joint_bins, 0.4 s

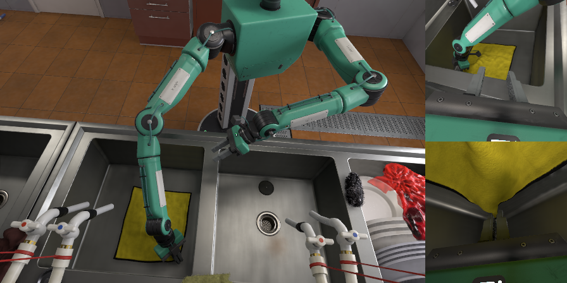R joints 61 50 -95 45 124 -31 126, 723 -566 36, 50 18 -85, -44 89 -8, 4. L joints 91 -5 -100 88 87 -25 165, 472 -345 362, -1 -82 -58, -94 21 -28, 40. Torso joints 540. Camera 875 -512 1089, -52 20 -83, 30 95 4

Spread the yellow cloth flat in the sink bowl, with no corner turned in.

124 120 134 114 132 127 121 0 128 128 128 128 128 128 128 92 128
